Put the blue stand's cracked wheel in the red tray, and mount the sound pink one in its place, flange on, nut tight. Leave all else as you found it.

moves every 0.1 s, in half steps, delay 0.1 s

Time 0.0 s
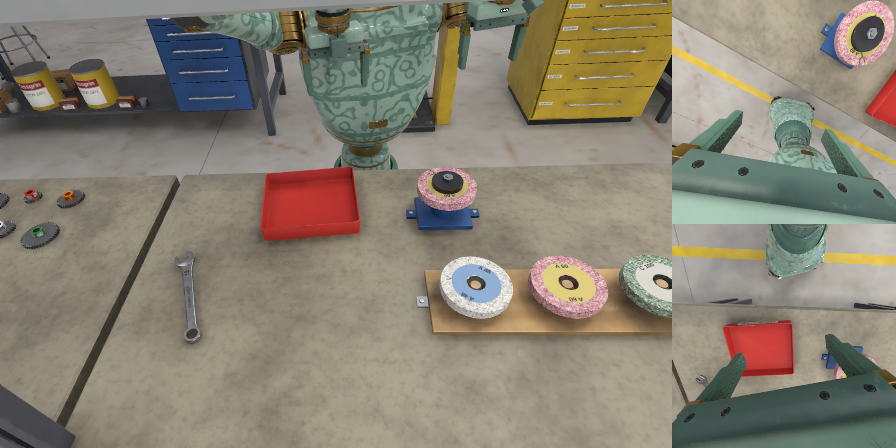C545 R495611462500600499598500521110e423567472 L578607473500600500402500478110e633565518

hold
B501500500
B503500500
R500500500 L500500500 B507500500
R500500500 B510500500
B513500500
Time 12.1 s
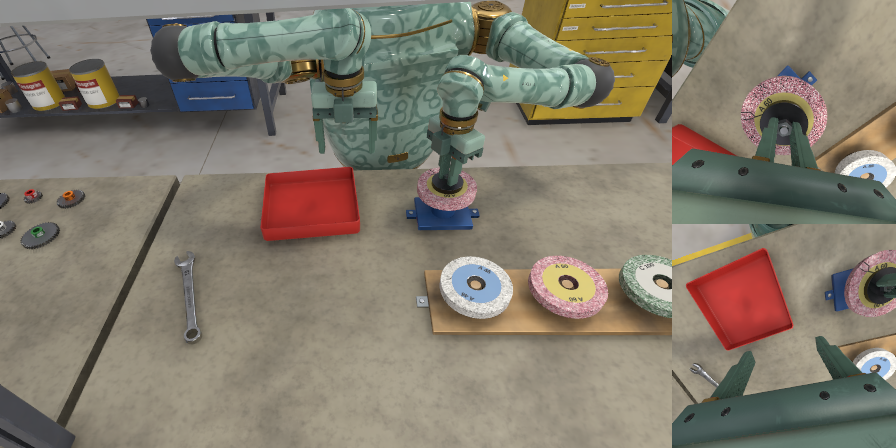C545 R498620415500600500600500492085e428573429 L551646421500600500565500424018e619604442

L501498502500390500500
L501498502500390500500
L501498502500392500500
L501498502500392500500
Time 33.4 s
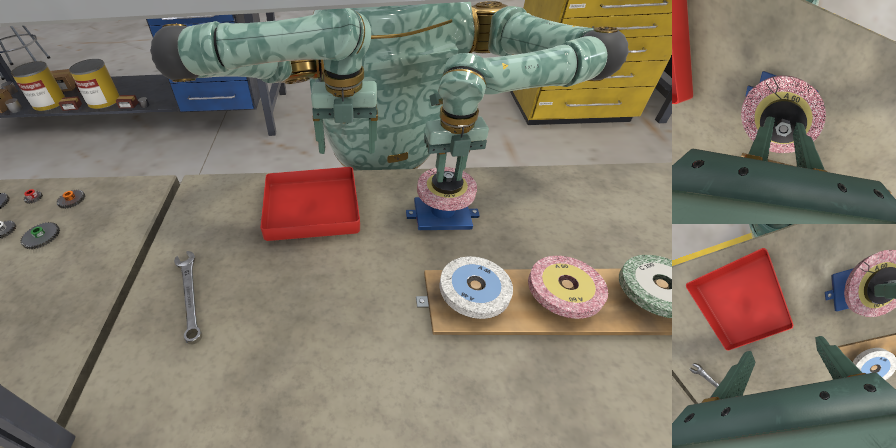C545 R498620415500600500600500492085e427573429 L551645422500600500599500484028e620596443

L500500503500614500500
L498500501500614500500
L498498501500614500500e489550495
L500498503500616500500
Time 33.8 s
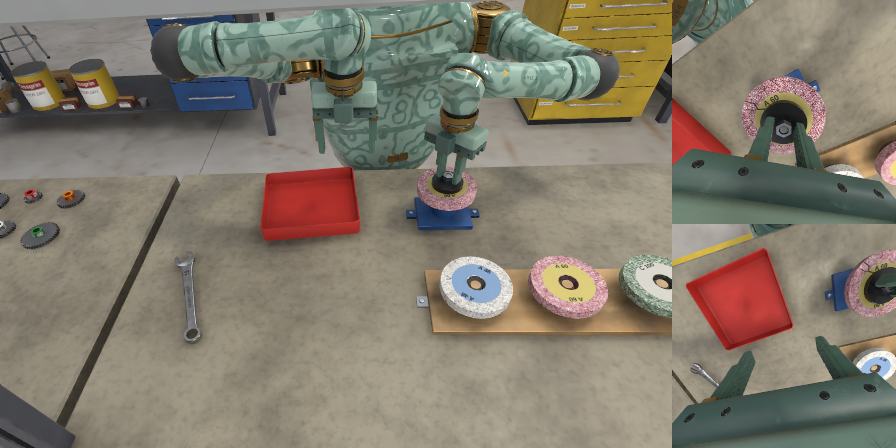C545 R498620415500600500600500492085e427573429 L551645422500600500555500416028e618606442

L500500503500608500500
L500500500500568500500
hold
hold
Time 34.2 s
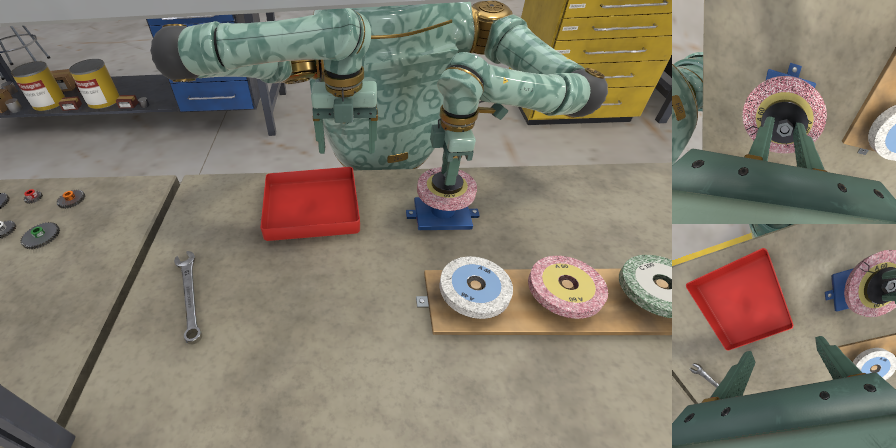C545 R498620415500600500600500492085e427573429 L551645422499600500497500400028e617611442

L501500502499500498472
hold
L498500501500500500500
L500498503
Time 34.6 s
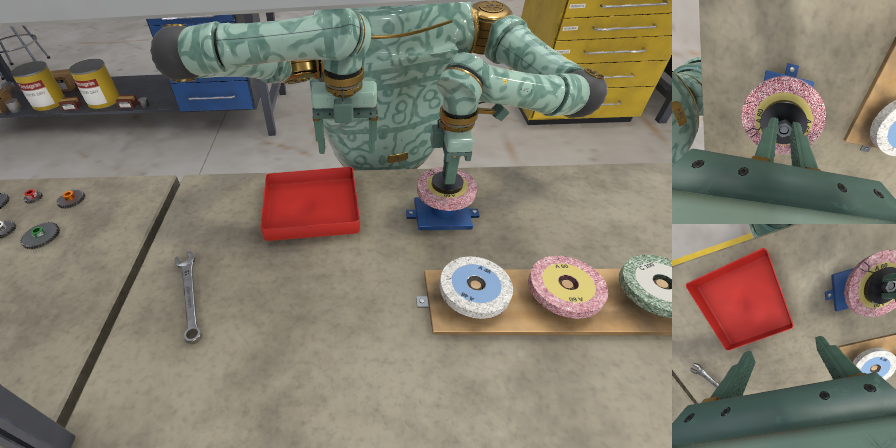C545 R498620415500600500600500492085e428573429 L551645421500600500495500400018e617611442

L500498503500492500500
L500498503500454500500
L500498503500410500500
L500498503500388500500e508458501
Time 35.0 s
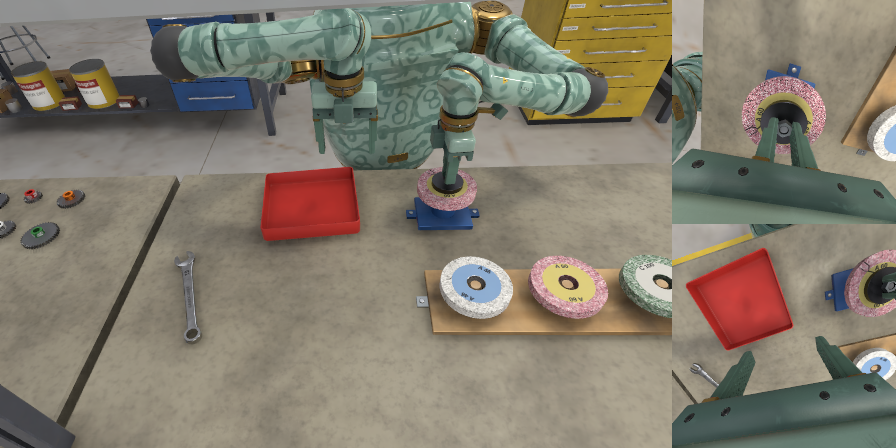C545 R498620415500600500600500492085e428573429 L551645421500600500508500400018e617610442

L500498503500384500500
L500498500500382500500
L500498500500384500500
L500498500500384500500
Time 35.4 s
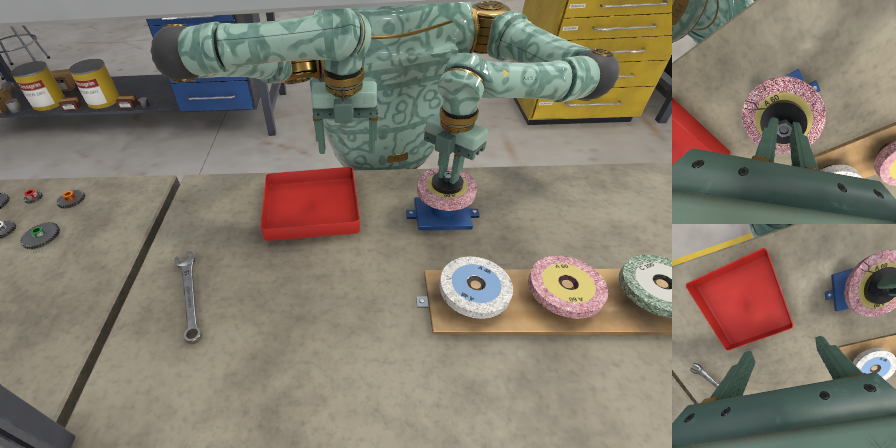C545 R498620415500600500600500492085e428573429 L551645422500600500585500447018e619598443

L500498500500384500500
L500498500499384498500
L502498499499384498500
L502498499498386501500
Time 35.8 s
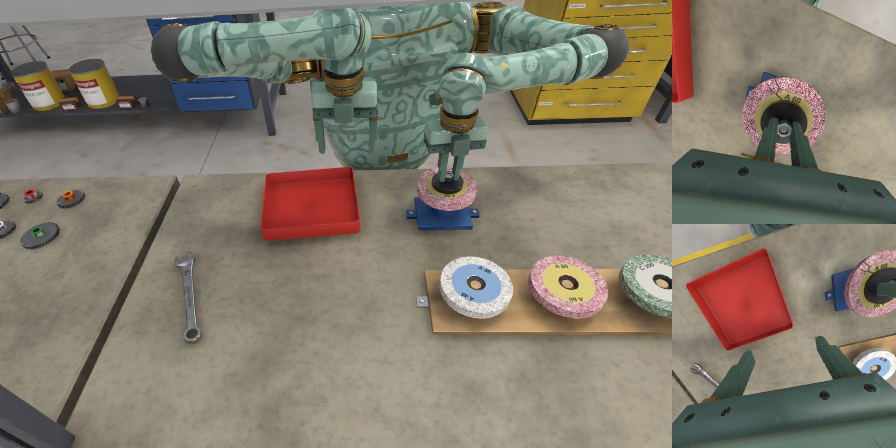C545 R498620415500600500600500492085e428573429 L551645422500600500596500528018e619587444

L502498499497386500500
L502498499499384498500
L502498499500384500500
L502498499500386500500
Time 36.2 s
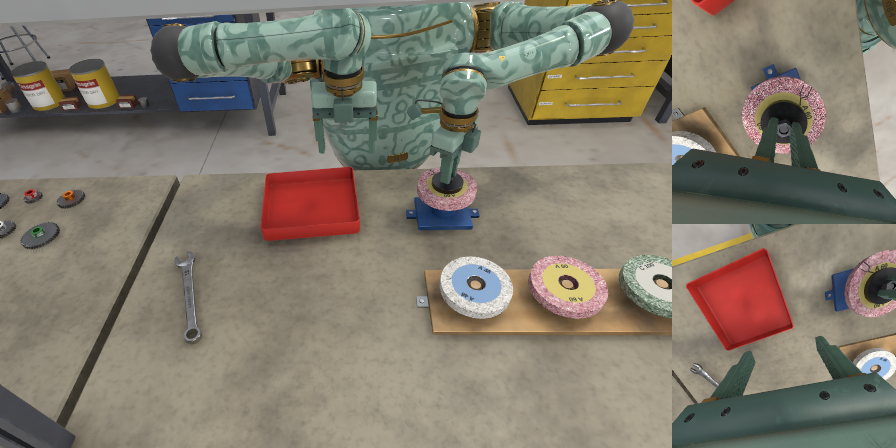C545 R498620415500600500600500492085e428573429 L551645422500600500544500590018e618577447

L502498499500386500500
L502498499499384498500
L503498498499384498500
L503498498498384501500
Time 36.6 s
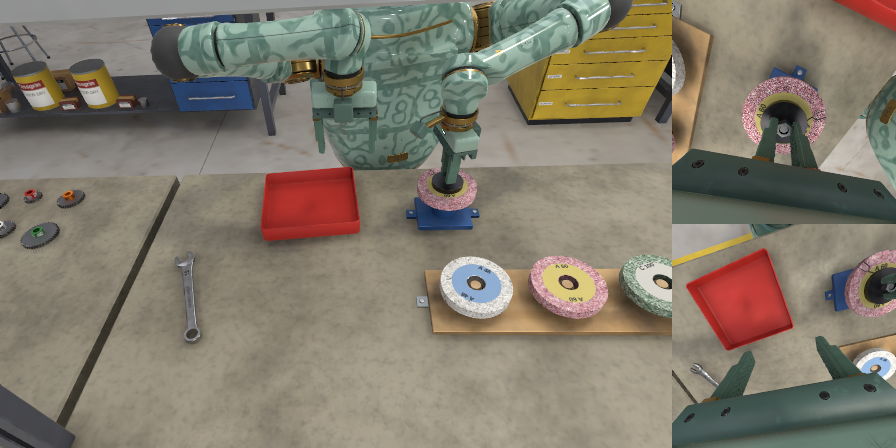C545 R498620415500600500600500492085e428573429 L551645422500600500463499593018e614567449

L503498498498392501500
L503498498499432498500
L503498498499474498500
hold
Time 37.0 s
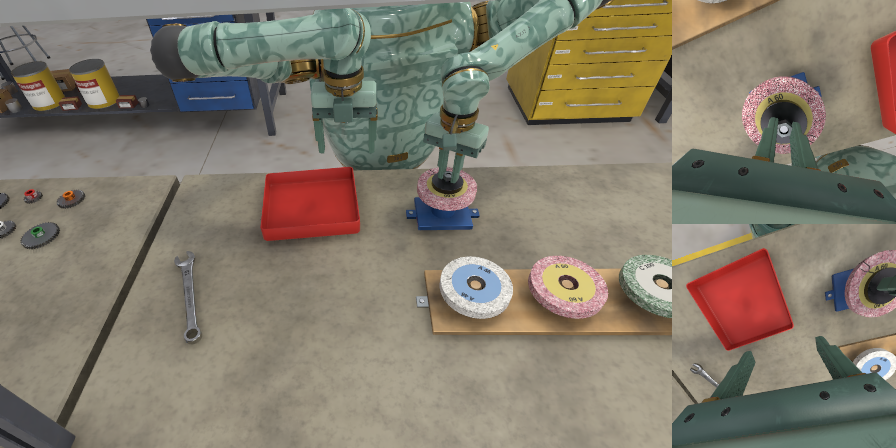C545 R498620415500600500600500492085e428573429 L551645422500600500416499554018e610561452

hold
L503498498499502498510
hold
hold
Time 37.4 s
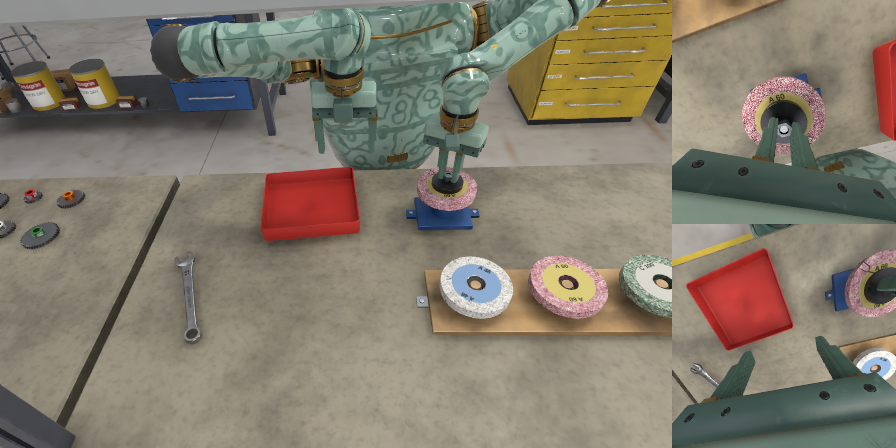C545 R498620415500600500600500492085e428573429 L551645421500600500415500553028e610561452

L500498503
L498498504500508500500
L500498503500548500500
L500500503502590499500
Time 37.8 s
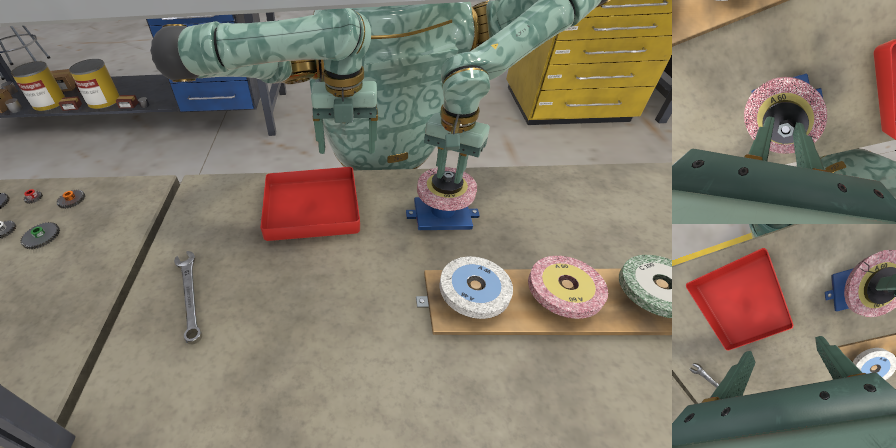C545 R498620415500600500600500492085e428573429 L551644422500600500419500558028e612563451

L500502500502612499500
L500500500500614500500
L500500500500614500500
L500500503500616500500
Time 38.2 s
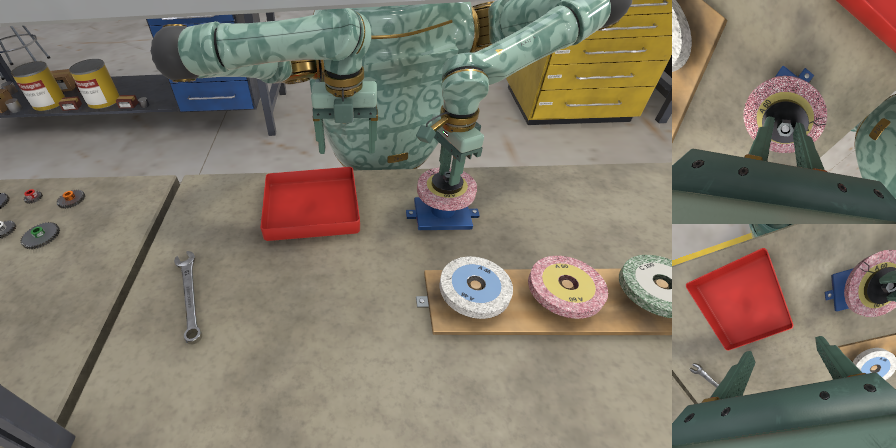C545 R498620415500600500600500492085e427573429 L551644421500600500484500599028e617574448

L500500503499616498500
L500500503499616498500
L498500501502616499500
L500500500502616499500
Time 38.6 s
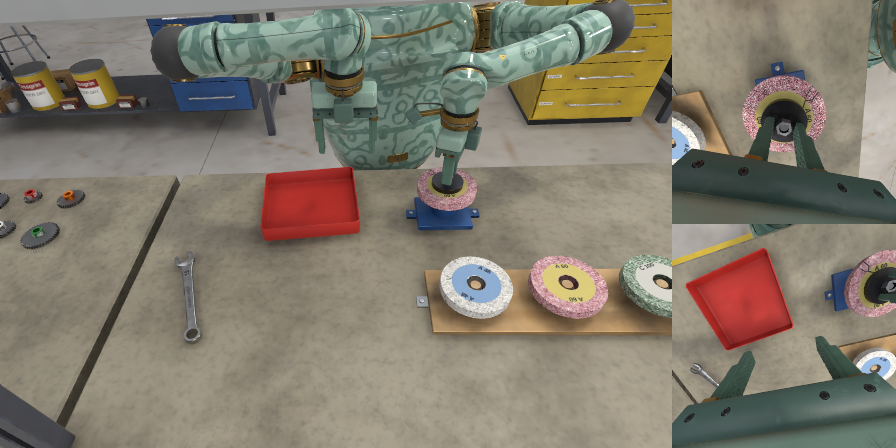C545 R498620415500600500600500492085e427573429 L551644422500600500563500577028e619584445

L498500501500614500500
L500500503500616500500
L500500503500614500500
L500500503500614500500
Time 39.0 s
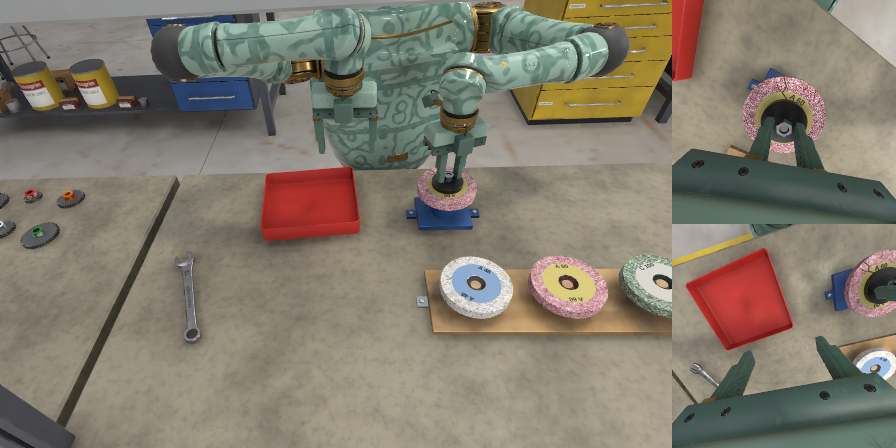C545 R498620415500600500600500492085e427573429 L551644422500600500600500505028e620594443

L500500503500616500500
L500500500500616500500
L500500500500614500500
L498500501500616500500
